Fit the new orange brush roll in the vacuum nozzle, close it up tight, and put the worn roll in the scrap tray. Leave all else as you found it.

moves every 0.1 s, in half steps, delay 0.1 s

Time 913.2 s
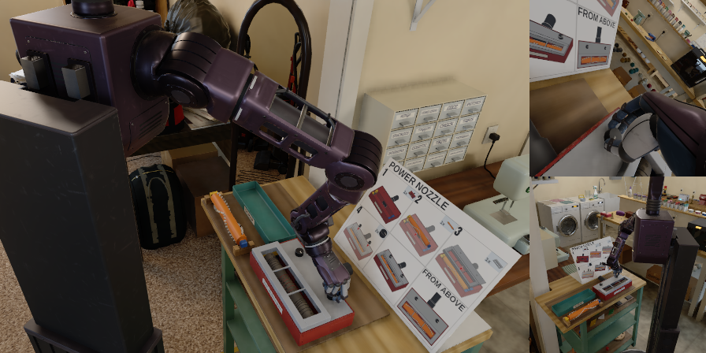C534 R551694418500600500567500426014t513525604i520551605m502554605r492536548l482535543e543593404

Rt498509497i499497499m501492497
R496500500500502500500t499505499i500498500m500496499
R496500500500506500500t500501500i500499500m499500500r500499500
R496500500500520500500t500499500i500502500m499502500
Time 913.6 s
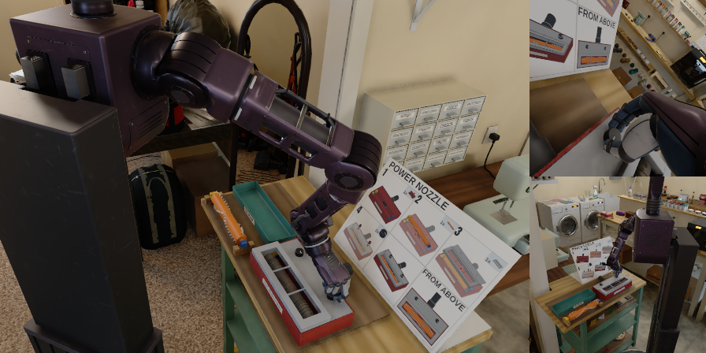C534 R551694418500600500567500426017t513524604i520552605m506555606r492536547l482535543e543593404

R496500500500538500500t500497500i500504500m499504500
R498500501500566500500t500494499i500508499m500507499r500500501l500500501
R498500501500594500500t499494500i500509500m500505500r500498503l501498502
R499498503500614500500t500496500i500506500m501502500r500499505l501498504
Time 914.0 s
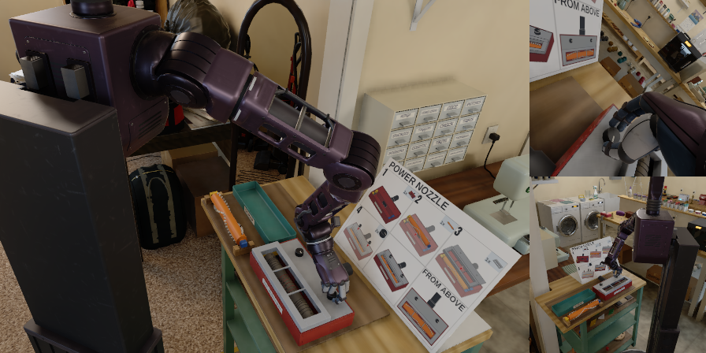C534 R550694418500600500547500412024t513521604i520556605m504559606r492535547l482535543e543594405

R499498503500622500500t500499501i500502501m501500500r500499503l500499503
R498500501500620500500r500500502l500500502
R497500499500622500500t500501500r500500502l500500501
R496498501500620500500l500500501
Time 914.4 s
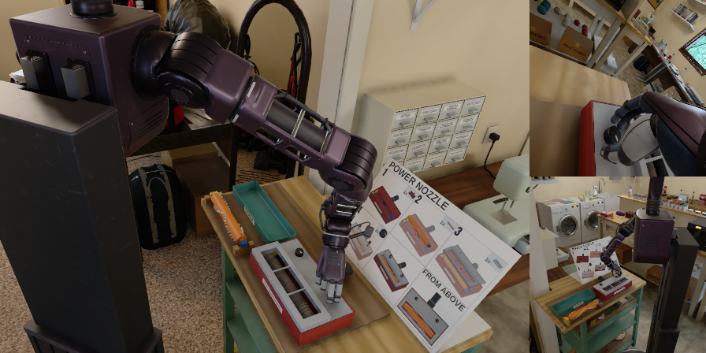C534 R551694418500600499469500405032t513517605i520562606m505561606r492534551l482533547e541596407

R496498501502622499500r500500502l500500501
R496498501502620499500r500500502l500500501
R497498499502620499500l500500501
R497498499501620502500r500500502l501500501
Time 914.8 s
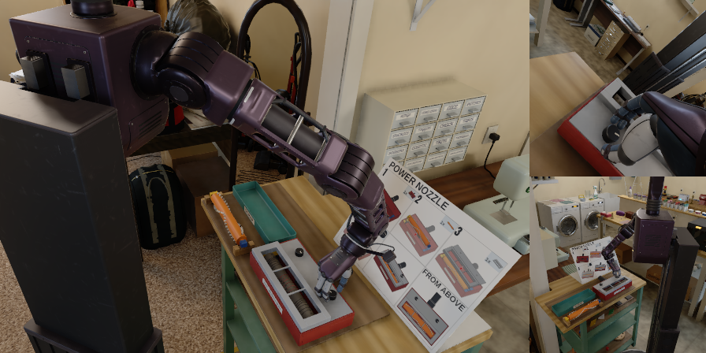C534 R550694418501600500409500458031t513518604i520561606m505561605r492534554l482533548e540599404

R497500499501622502500l501500501
R497498499502622499500l500500501
R497498499502620499500l500500501
R497498499502620499500l500500501
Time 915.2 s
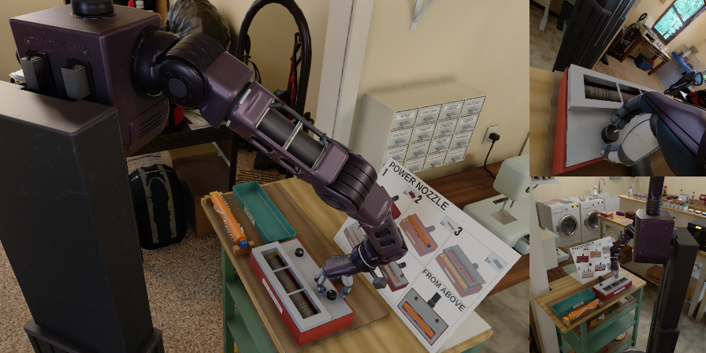C534 R551695418500600500408500538031t513518604i520561606m505561605r492534556l482533549e539598394

R498498501500620500500
R496498501500620500500
R494498502502622499500
R493500503502622499500
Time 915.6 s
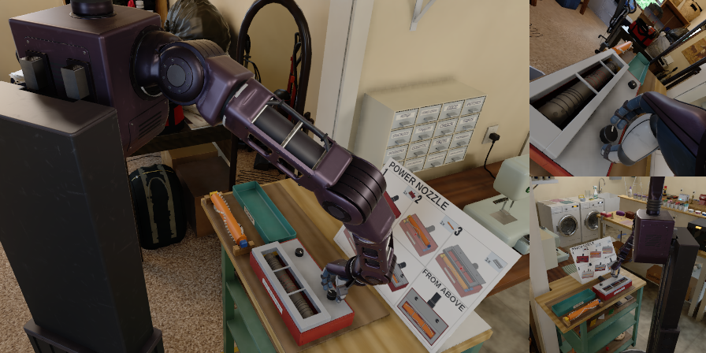C534 R551694418500600500465500594031t513518604i520561606m505561605r492534556l482533550e537592380

R492500501500622500500
R494500500500618500500
R496498500500620500500
R497496499499620498500
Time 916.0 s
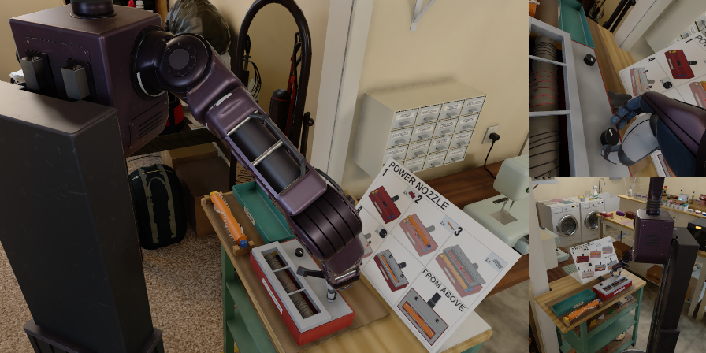C534 R551695419499600500546500589032t513517604i520561606m505561605r492534556l482533550e521598363

R498496501499622498500
R496498501497614499500e339614583
R495500504497600499500e393584594
R498500505497570497500e447548568
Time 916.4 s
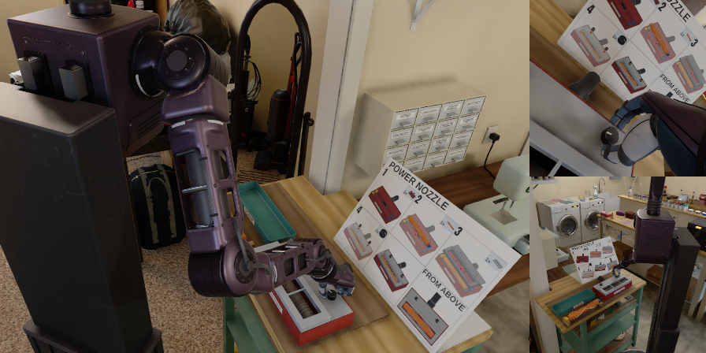C534 R550694417499600501596501529031t513517604i520561606m505561605r492534556l482533550e486621367

R500498506497536497500
hold
hold
hold
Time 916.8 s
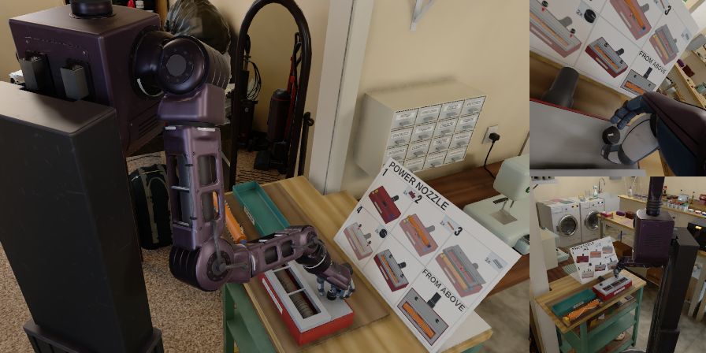C534 R550695418499600500600501497031t513517604i520561606m505561605r492534556l482533550e479627376

hold
R499498503
hold
hold
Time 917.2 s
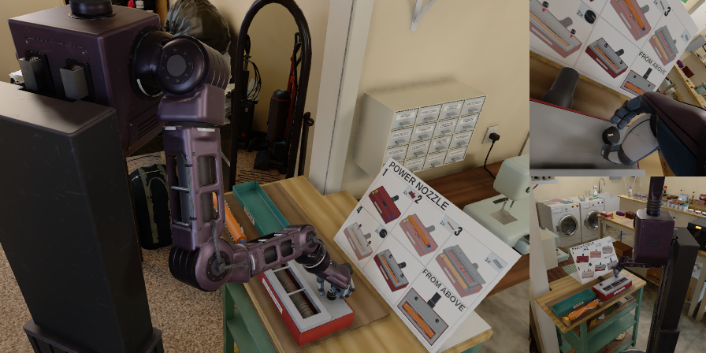C534 R550694418500600500600500497031t513517604i520561606m505561605r492534556l482533550e479627376

R500500500
hold
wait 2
Rt500505500i500493500m500494500e506496493
R499500503500498500500
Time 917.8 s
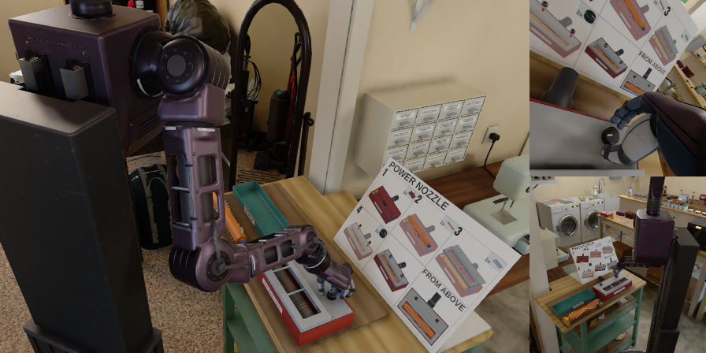C534 R550694418500600500600500497031t513517604i520561606m505561605r492534556l482533550e479627376

Ri500493500m500494500
R499500503500496500500t500504500m500496499
R499500503500494500500t500505499i499496499r500500499
R499500503500490500500t502518494i498490496m499492496r500500498l500500498e513490484
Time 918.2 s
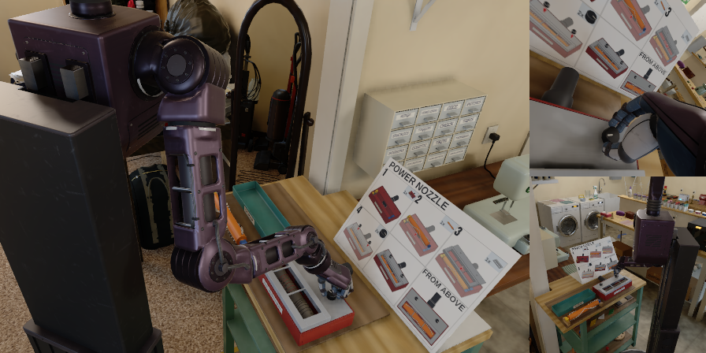C534 R550694418500600500600500499021t513521605i520554606m505555605r492534556l482533550e480626375

R498500501500478500500t503528488i497484494m499487494r500500497
R498498501500458500500t503526489i498485494l501500498
R501498502500426500500t502528488i498484494m500487494r500500498l501501498
R501498504502396499500t502529487i497482493m500486494r500500498e623406424
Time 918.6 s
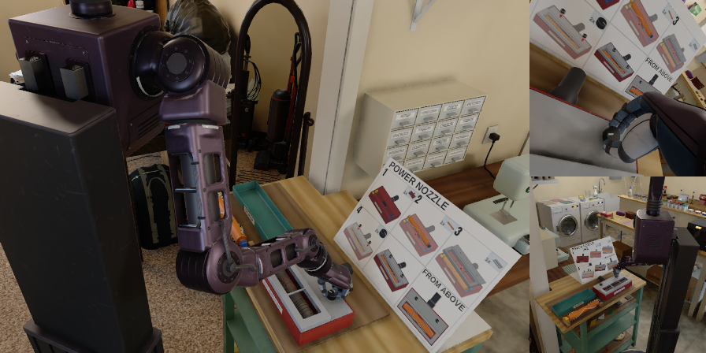C534 R550695418499600500599501513016t514524604i520553605m505553604r492534553l482533548e484623370

R500498504502382499500t503530486r500500498l500500498
R500498504502376499500t503527489i497486495m499488495r500500498l500500498
R498500505500376500500t502522492i499488496m499491496r500500498
R500498504500376500500t501518494i500491497m500493497r500500498l500500498
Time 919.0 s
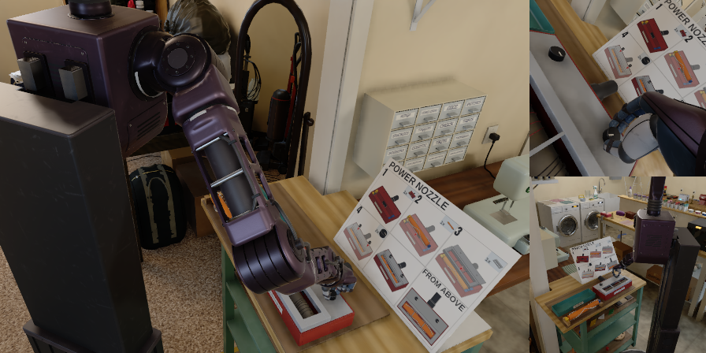C534 R550695418501600500564499577016t513524604i519552605m505553604r492534551l482533546e511604360

R501498502498378501500t501515496i500493498m500495498r500500498e618442597
R503496501498376501500t502512497i499495499m500497499r500501498l500501498
R500496500498376501500t501512497i499496499
R500498500499378503500
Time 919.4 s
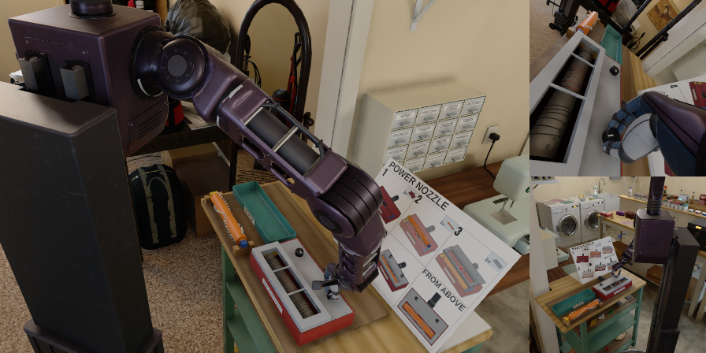C534 R550695418501600501486499599017t513522604i520552605m505552604r492534549l482534544e535591376

R500498500498376501500t500517495i499492497m500495498r499501499
R501498502498376501500t500518495i498491497m500494498
R499498503497376499500t500518494i498489496m500492497
R499498503497378499500t500519494i498488496r500501499
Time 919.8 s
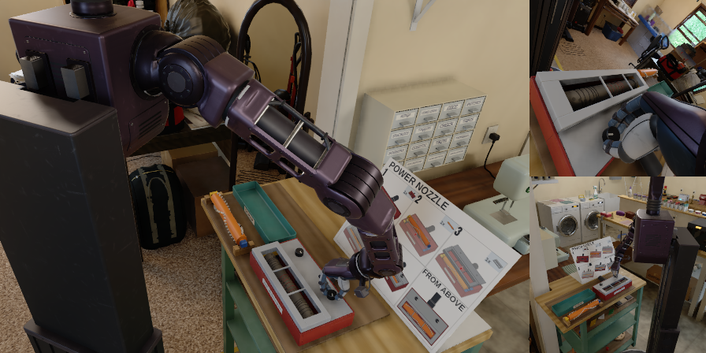C534 R550695418500600501417499556017t513524604i521553606m505553605r491535547l482535543e539596390

R499498503497378499500
R499498503498374501500i498489496
R499498503500374500500t501518494
R499498503500376500500t500516495i498491497m500493497
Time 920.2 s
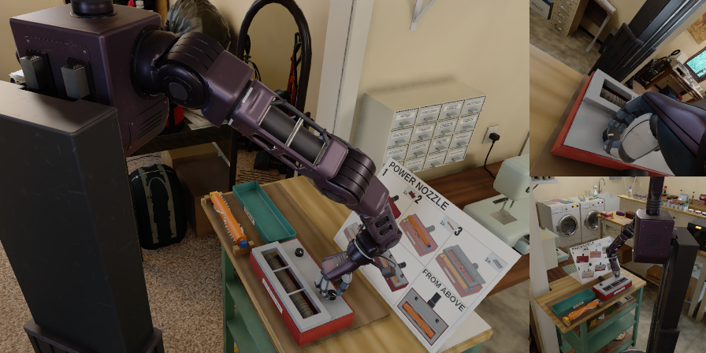C534 R550694417500600500403500478016t513524604i521552605m505553605r491536547l482535543e540599402

R499498503500376500500t500515495
R499498503499376498500t500514496m500494498
R499498503499376498500t501514496i498492498
R499498503500378500500
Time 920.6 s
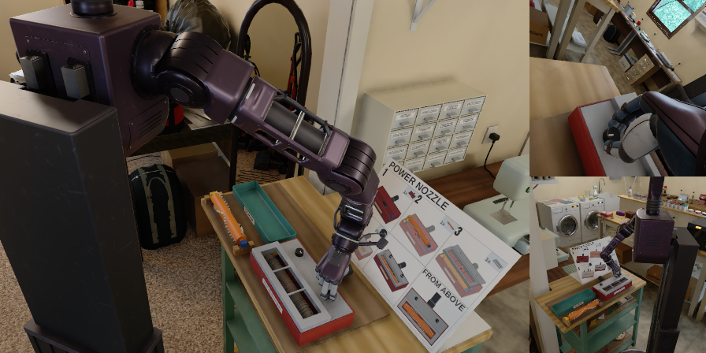C534 R550694417500600500452500412017t512524604i521552605m505553605r491536547l482535543e541597407

R499498503500380500500
R499498503500382500500
R499498503500394500500t501512497m500494498
R499498503500414500500t501511497i499493497m500495498
